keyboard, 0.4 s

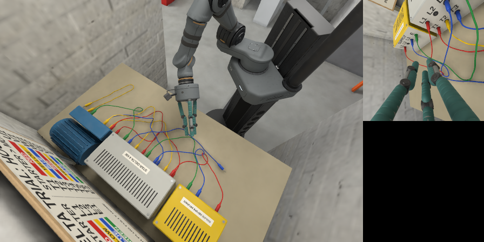R 57 641 266, 12 54 -83, -91 40 13, 24. Base. Camera 831, 2 90 45, 100 -3 0

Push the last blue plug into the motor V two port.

> d83 f5 s41 i1 q13
